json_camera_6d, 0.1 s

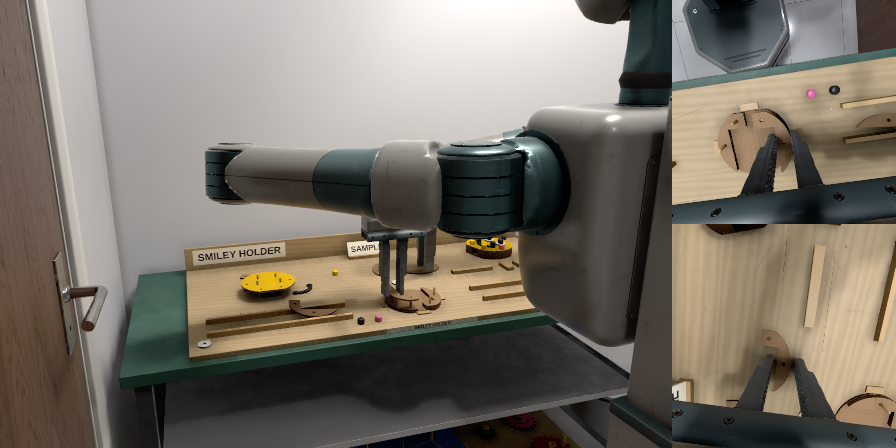R 224 101 1381, 2 96 27, 23 26 -94, 34. L 122 140 1185, 1 96 27, -96 8 -25, 22. Base. Camera 1334, -1 -96 -28
{"right": {"position": [0.224, 0.101, 1.381], "rotation": [0.974, -0.078, 0.213, 0.226, 0.262, -0.938], "gripper": 0.034}, "left": {"position": [0.122, 0.140, 1.185], "rotation": [0.263, 0.261, -0.929, -0.965, 0.083, -0.250], "gripper": 0.022}, "base": [0.000, 0.000, 0.000]}

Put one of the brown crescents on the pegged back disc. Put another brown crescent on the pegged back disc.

{"right": {"position": [0.224, 0.108, 1.382], "rotation": [0.974, -0.078, 0.213, 0.226, 0.262, -0.938], "gripper": 0.034}, "left": {"position": [0.121, 0.147, 1.187], "rotation": [0.261, 0.260, -0.930, -0.965, 0.080, -0.249], "gripper": 0.016}, "base": [0.000, 0.000, 0.000]}
